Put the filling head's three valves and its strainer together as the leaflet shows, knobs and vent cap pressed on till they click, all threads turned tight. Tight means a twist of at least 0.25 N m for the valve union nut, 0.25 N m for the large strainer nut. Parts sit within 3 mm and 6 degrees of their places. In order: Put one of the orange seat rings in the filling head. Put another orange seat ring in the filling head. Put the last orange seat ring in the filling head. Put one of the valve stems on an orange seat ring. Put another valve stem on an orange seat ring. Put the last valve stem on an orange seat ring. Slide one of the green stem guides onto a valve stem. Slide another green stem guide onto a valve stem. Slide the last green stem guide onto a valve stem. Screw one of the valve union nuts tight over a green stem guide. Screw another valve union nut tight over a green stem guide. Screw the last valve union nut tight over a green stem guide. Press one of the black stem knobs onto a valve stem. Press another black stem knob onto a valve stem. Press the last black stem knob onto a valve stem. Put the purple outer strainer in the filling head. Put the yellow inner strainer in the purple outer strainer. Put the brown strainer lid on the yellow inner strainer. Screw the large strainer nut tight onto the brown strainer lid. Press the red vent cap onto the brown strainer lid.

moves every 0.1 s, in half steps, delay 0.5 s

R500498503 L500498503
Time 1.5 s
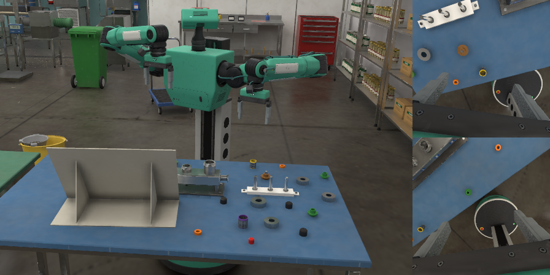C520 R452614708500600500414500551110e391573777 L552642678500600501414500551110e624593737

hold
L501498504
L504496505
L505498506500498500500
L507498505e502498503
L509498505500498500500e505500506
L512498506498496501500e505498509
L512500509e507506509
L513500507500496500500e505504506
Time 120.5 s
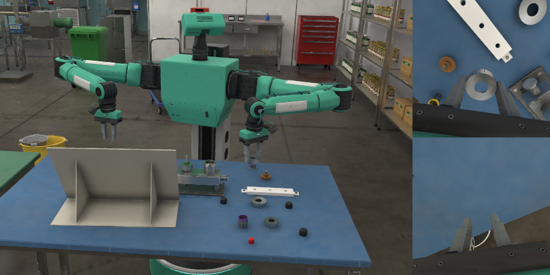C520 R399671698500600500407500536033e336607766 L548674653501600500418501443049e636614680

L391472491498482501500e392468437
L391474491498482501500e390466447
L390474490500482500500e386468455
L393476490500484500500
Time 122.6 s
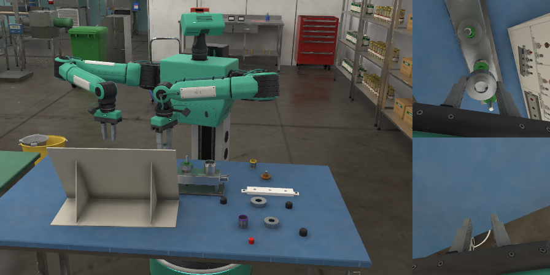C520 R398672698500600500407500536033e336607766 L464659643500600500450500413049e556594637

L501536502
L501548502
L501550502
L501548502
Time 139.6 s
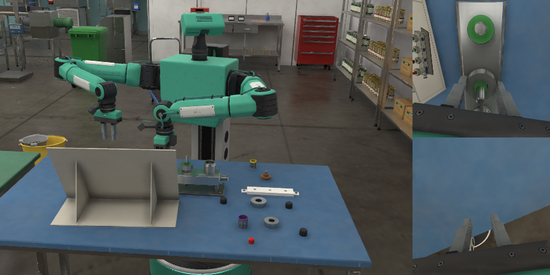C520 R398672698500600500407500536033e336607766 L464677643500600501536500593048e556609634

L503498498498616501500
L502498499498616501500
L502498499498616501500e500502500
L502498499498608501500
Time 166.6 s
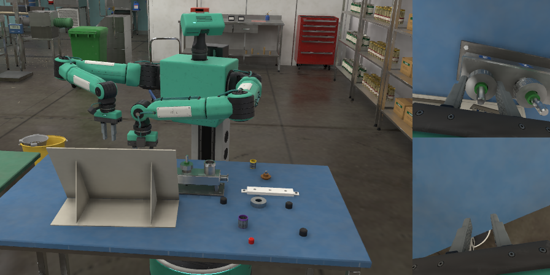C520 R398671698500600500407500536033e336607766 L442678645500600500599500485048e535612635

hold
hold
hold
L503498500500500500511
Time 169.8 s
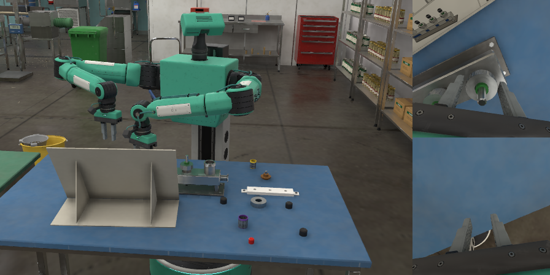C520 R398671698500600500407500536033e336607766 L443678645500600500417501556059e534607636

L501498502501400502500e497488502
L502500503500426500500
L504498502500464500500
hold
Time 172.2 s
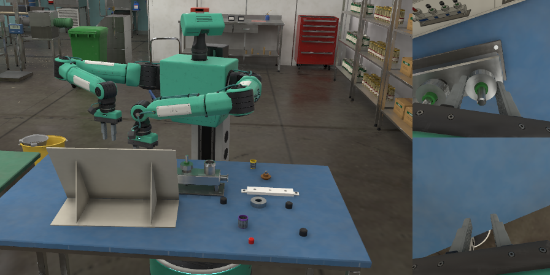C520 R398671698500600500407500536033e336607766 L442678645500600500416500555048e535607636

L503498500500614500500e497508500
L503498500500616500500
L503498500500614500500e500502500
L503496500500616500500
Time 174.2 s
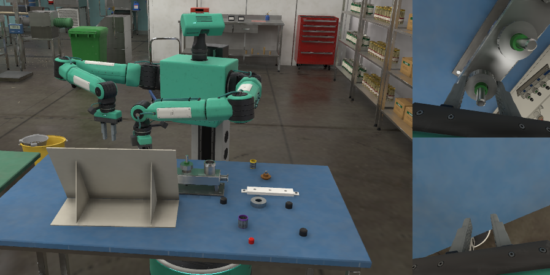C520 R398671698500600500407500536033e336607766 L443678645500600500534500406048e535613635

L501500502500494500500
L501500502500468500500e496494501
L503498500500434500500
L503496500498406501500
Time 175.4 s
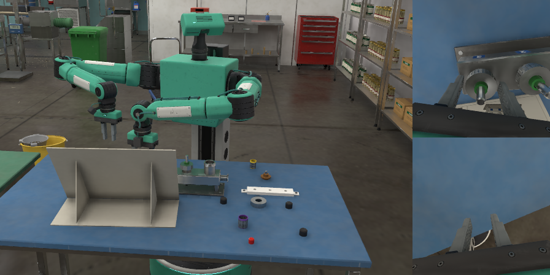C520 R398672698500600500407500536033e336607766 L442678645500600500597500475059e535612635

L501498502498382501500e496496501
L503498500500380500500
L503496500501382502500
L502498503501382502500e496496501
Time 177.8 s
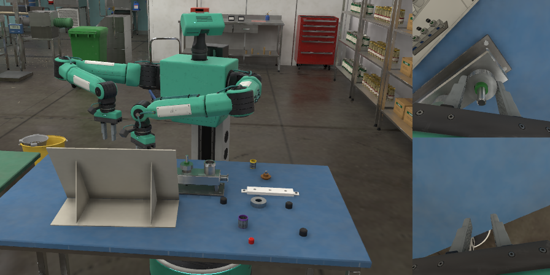C520 R398672698500600500407500536033e336607766 L442678645500600500444500583048e535608636

L503498500499604498500
L503498500500604500500e497508500
L503498500500606500500
L503498500500604500500
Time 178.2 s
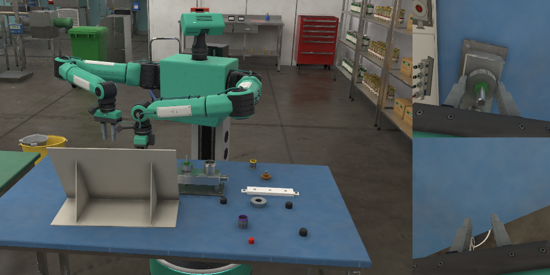C520 R398672698500600500407500536033e336607766 L442678645500600500515500599048e535610635

L503498500500604500500e500504500
L503498500500602500500
L503498500500604500500
L503496500500602500500e500502500
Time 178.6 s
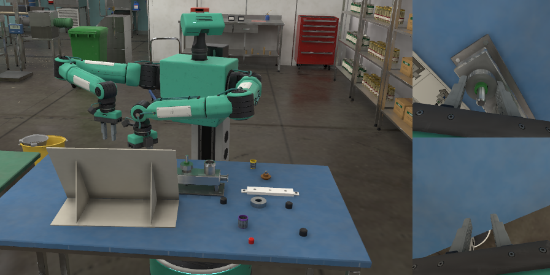C520 R398671698500600500407500536033e336607766 L442678645500600500579500562048e535611635

L503496500500582500500
L503496500499560498500
L503496500499550498500
L503498500500546500500
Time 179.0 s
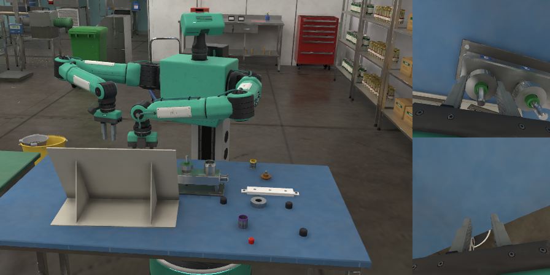C520 R398672698500600500407500536033e336607766 L442678645500600500600500491048e535612635

L503498500500530500500
hold
hold
L503498500500504500515
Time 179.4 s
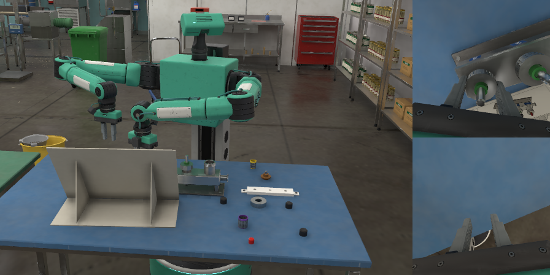C520 R398671698500600500407500536033e336607766 L442678645500600500580500440048e535612635

hold
hold
hold
L504492502500500500500
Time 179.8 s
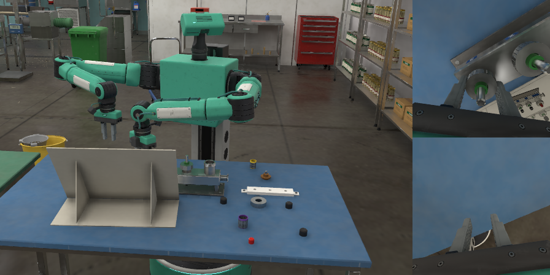C520 R398671698500600500407500536033e336607766 L442678645500600500570500429048e535613635

L506468501498486501500
L510438497498472501500e508462501
L526414487500462500500e521448501
L544408478500458500500
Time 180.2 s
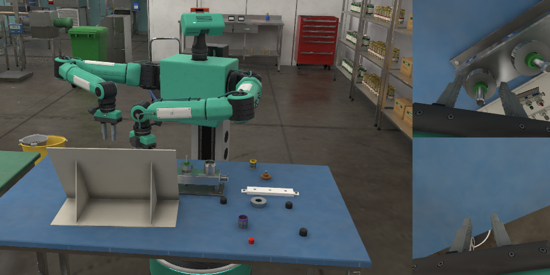C520 R398671698500600500407500536033e336607766 L442678645500600501569500428063e535613635

L570436463500454500500
L590472450500452500500
L602496443502448499500e596496499
L602504443502446499500
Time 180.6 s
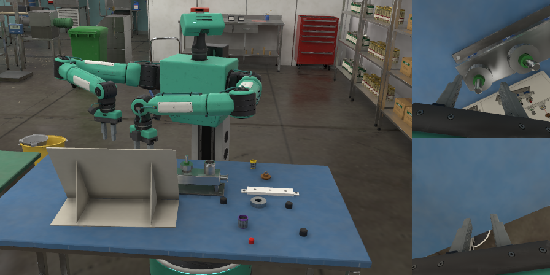C520 R398671698500600500407500536033e336607766 L444670644500600500578500437063e536609635

L601510444500444500500
L600514442500442500500
L598520443500442500500e581512513
L598522443500440500500e579510517
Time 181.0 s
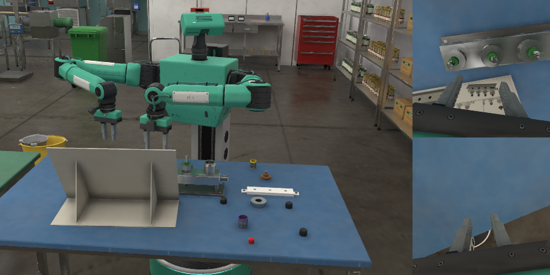C520 R398671698500600500407500536033e336607766 L459659635500600500595500467063e550603635

L601522444500438500500e577508521
L601522444500438500500
L598522443499436498500
L595522443499436498500
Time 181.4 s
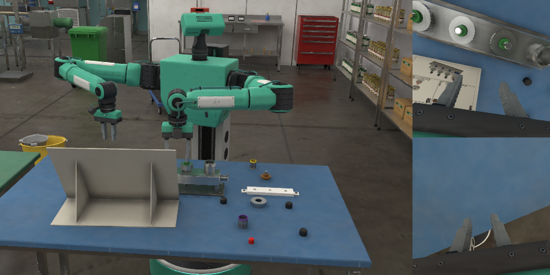C520 R398671698500600500407500536033e336607767 L480662623500600500600500508063e570604636

L596522445500438500500
L600522442500436500500e553512525
L598522443500438500500e543506522
L598522443500438500500
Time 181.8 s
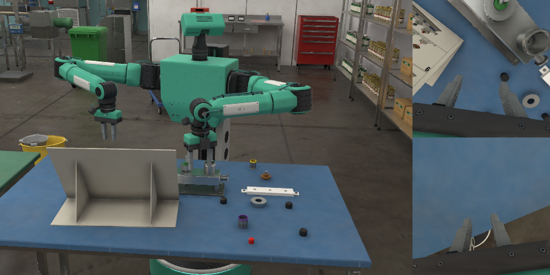C520 R399671698500600500407500536033e336607767 L501667611500600500586500552063e588606641

L598522443500438500500
L598522443499440498500
L595522443499444498500e521508514
L597522442500444500500e517508512
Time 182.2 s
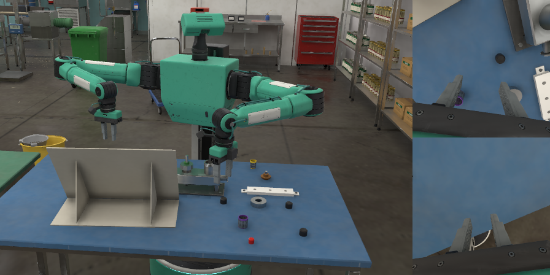C520 R399671698500600500407500536033e336607767 L521672599500600500553500585063e600609646

L596522445500448500500e511508507
L596522445499450498500
L598522443499452498500
L594524444498456501500
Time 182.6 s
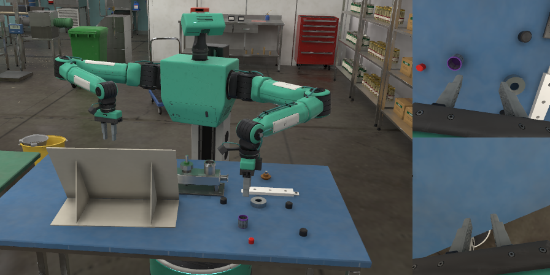C520 R399671698500600500407500536033e336607766 L542677587500600500511500599063e608612651

L592528446498458501500
L583530450499464498500
L563528463499476498500e478510482
L540520476499488498500
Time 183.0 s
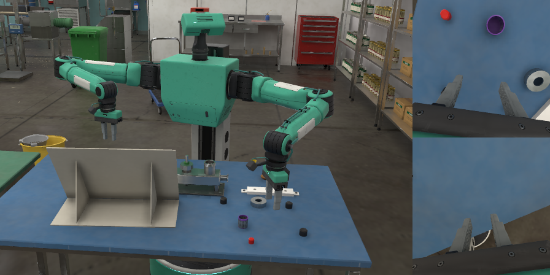C520 R399671698500600500407500536033e336607766 L563682575500600501473499596063e612614653

L518508491
L504502499
hold
hold
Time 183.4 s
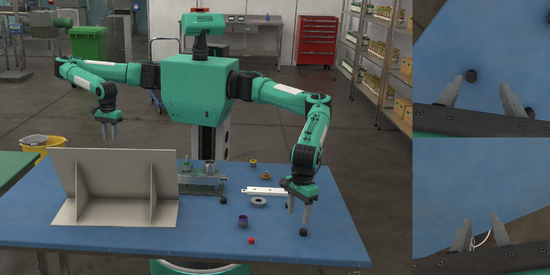C520 R399671698500600500407500536033e336607766 L582689563500600501447499585063e610618652

hold
hold
L497496502
L495496504
hold
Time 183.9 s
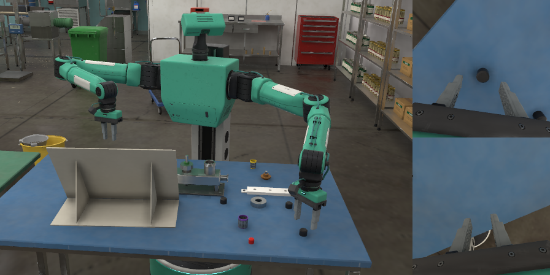C520 R399671698500600500407500536033e336607766 L586691561500600500445500583063e608619651

hold
hold
L501520504500498500485
L501542504
L501546504
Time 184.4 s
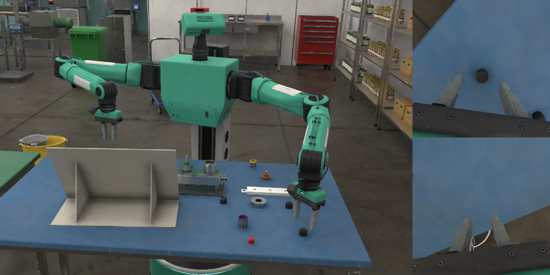C520 R399671698500600500407500536033e336607766 L585691561500600500445500583063e608618651

L500534503
L500518503
hold
hold
hold
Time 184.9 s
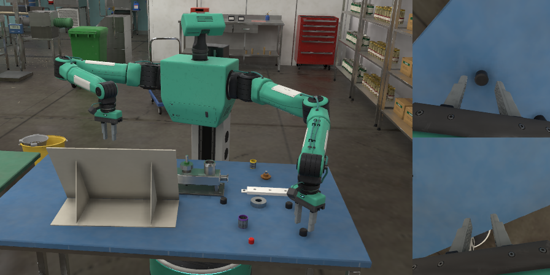C520 R399671698500600500407500536033e336607766 L586696562500600500444500583048e608620650

hold
L500498503500500500462
hold
hold
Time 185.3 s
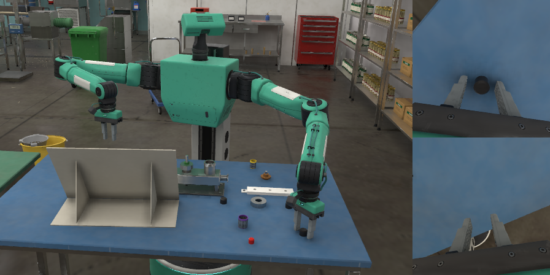C520 R399671698500600500407500536033e336607766 L586701562500600500444500583048e607623650

hold
L500494503
L497478505
L489458509
L463448524
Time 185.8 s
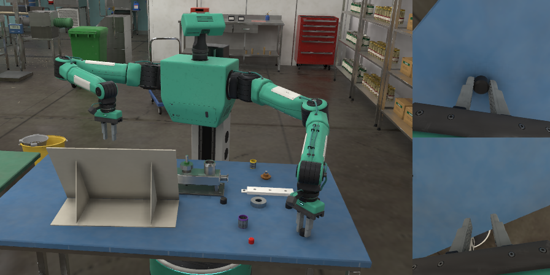C520 R399671698500600500407500536033e336607766 L586701562500600500444500583025e607623650

L435444541e516472510
L417454553e510476510
L408462557e507482505
L404470560e497484500
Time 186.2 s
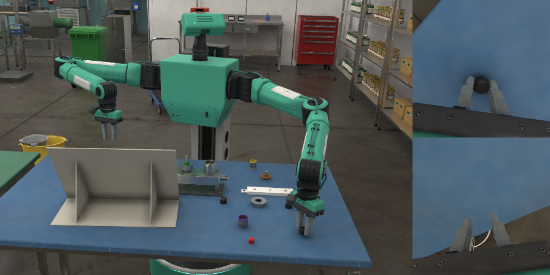C520 R399671698500600500407500536033e336607766 L585698562500600500444500583025e608622650

L406470558
L404470560
L404468560
L404470560e479488486
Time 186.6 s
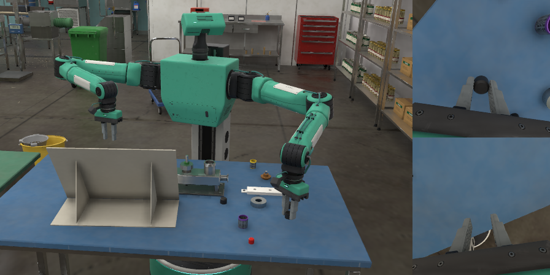C520 R399671698500600500407500536033e336607766 L571688570501600500444501583025e611617653

L404470560e470482481
L406470558
L408472557
L406470558
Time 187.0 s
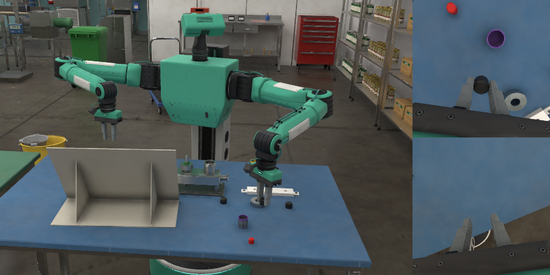C520 R399671698500600500407500536033e336607766 L548681583500600500444500583025e610614652

L404470560e448484472
L406470558e446482474
L408470557e438480473
L406470558500502500500e436484474
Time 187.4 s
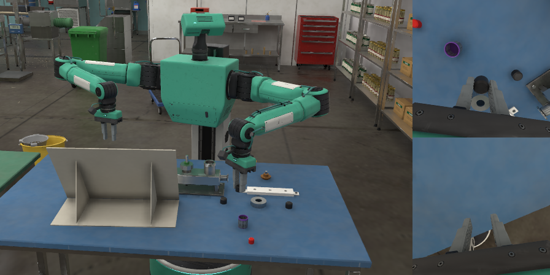C520 R399672698500600500407500536033e336607766 L531676593500600500444500583025e606611650

L408470557e429482474
L408470557e429482477
L408470557e423480479
L408472557
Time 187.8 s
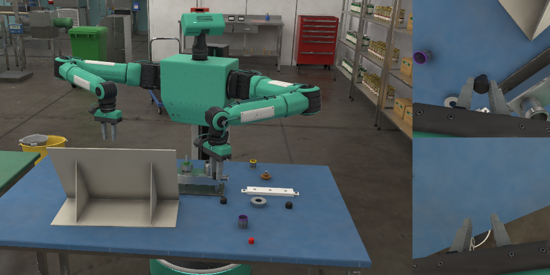C520 R399671698500600500407500536033e336607766 L511670605500600500444500583025e597608645

L408470557
L409470556
L409470556e408478493
L408472557e406478497
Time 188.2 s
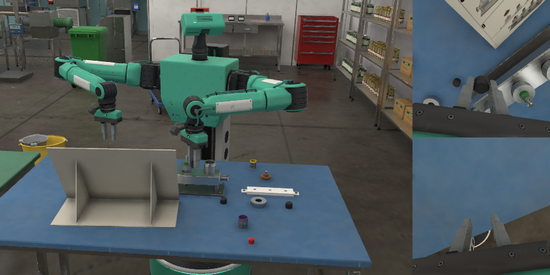C520 R399671698500600500407500536033e336607766 L490664617500600500444500583025e583603639

L408474557e404484501
L410488558e407492504
L417498553e412496508
L435506541
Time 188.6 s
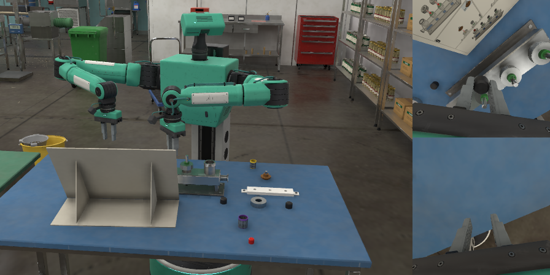C520 R398671698500600500407500536033e336607766 L470659628501600500444500583025e566600636

L460510526
L484508512
hold
hold
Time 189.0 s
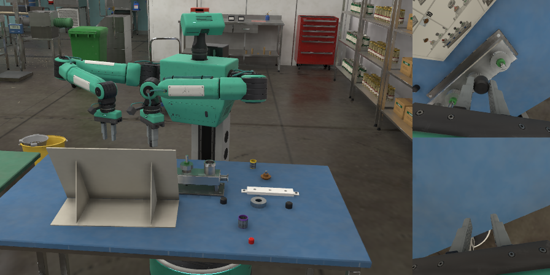C520 R398671698500600500407500536033e336607766 L450655640501600500444500583025e546596636

hold
L501498502
hold
L503500500
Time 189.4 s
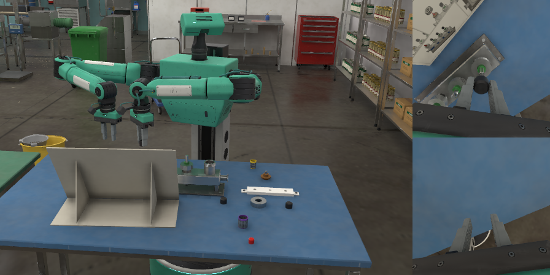C520 R398672698500600500407500536033e336607766 L442657645500600500444500583025e535596637

L506500501
hold
hold
hold
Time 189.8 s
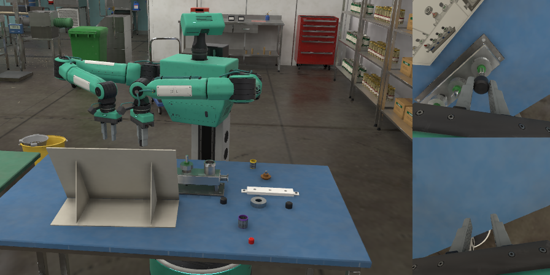C520 R398671698500600500407500536033e336607766 L442657645500600500444500583025e535596637

L501516502
L501536502
L501544502
L501540502
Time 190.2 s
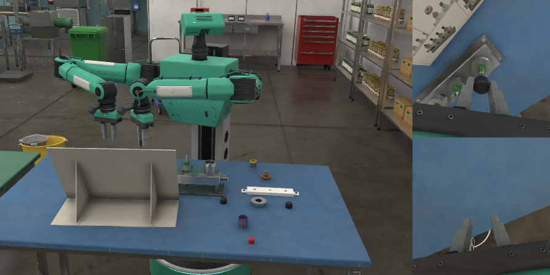C520 R398671698500600500407500536033e336607766 L443657645500600500444500583025e536596637

L502532503
L504524502
L503518500
L503522500
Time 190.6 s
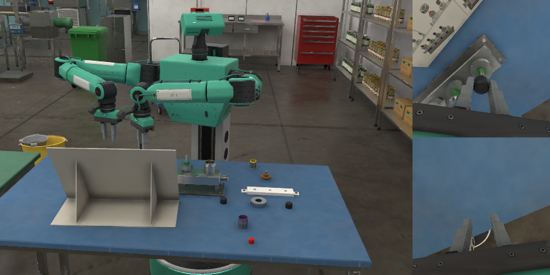C520 R398672698500600500407500536033e336607766 L442662645500600500445500583025e535599637

L503524500
hold
hold
hold
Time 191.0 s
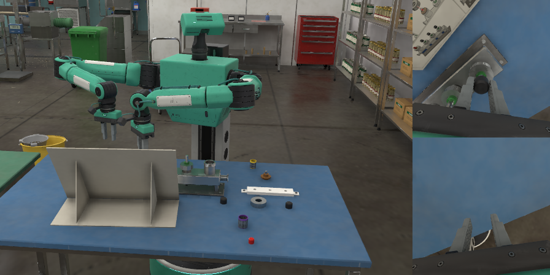C520 R398671698500600500407500536033e336607766 L442667645500600500445500583025e535602636

L504506502e498496501
L504500502
L504494502
L504490502
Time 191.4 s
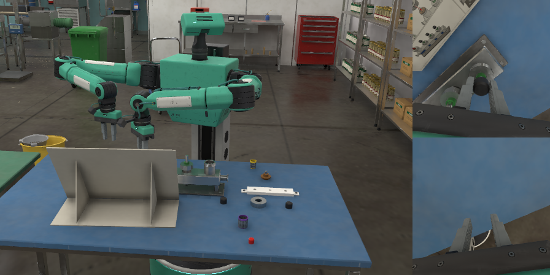C520 R398672698500600500407500536033e336607766 L442669645500600500444500583025e535603636

L504488502
hold
hold
L503492500500500500523
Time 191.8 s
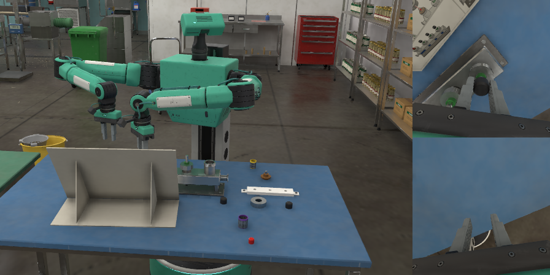C520 R398672698500600500407500536033e336607766 L442669645500600500445500583025e535602636

hold
hold
hold
L506486501
L513458500
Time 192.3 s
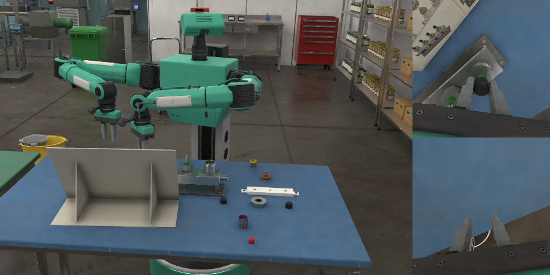C520 R398671698500600500407500536033e336607766 L442668645500600500445500583025e535602636

L537444492
L571452480
L597474472e592488494
L608490469e600494498
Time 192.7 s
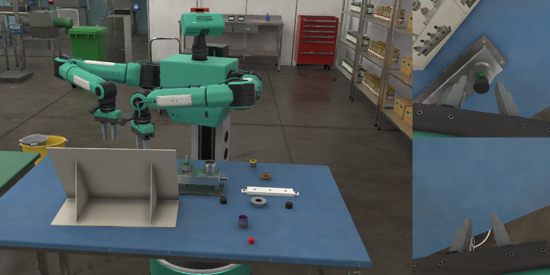C520 R398671698500600500407500536033e336607766 L442667645500600500445500583048e535602636

L609500468
L609504468
L609506468
L611508469e600512518
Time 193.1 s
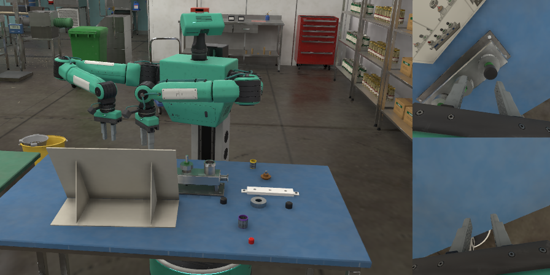C520 R398672698500600500407500536033e336607766 L450658643500600500444500583048e543598636

L609510468e597512523
L607512467e592516527
L608516469e592518532
L608518469e590520536
